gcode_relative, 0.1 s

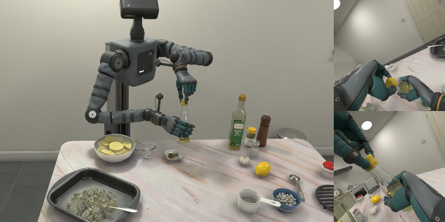R 507 -122 170, 77 59 -25, 64 -69 34, 13, tips 15 30 122, 21 61 124, 4 56 122, -12 65 120, -27 76 109. L 454 -119 282, 27 -21 -94, -83 45 -34, 13, tips 17 -27 124, 15 -66 125, 6 -45 63, -10 -43 56, -22 -42 51. Camera 1194 -1231 889, -54 72 -45, 78 62 6

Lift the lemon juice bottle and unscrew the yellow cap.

T1 G91 G1 X0.0 Y0.0 Z0.0 A0.0 B0.0 C0.0 S0.0
T2 G91 G1 X0.0 Y0.0 Z0.0 A-2.4 B1.9 C8.8 S0.0
T2 M100 (thumb) -0.1 1.2 0.4
T2 M100 (index) -0.1 -1.1 0.6
